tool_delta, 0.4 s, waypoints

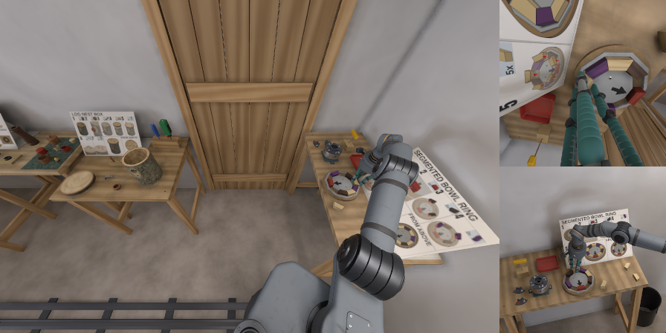R 586 765 518, 9 99 8, -49 11 -87, 32. Base. Camera 821, 0 78 63, 100 0 0

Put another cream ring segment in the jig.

R500501506500500500491 B500500500
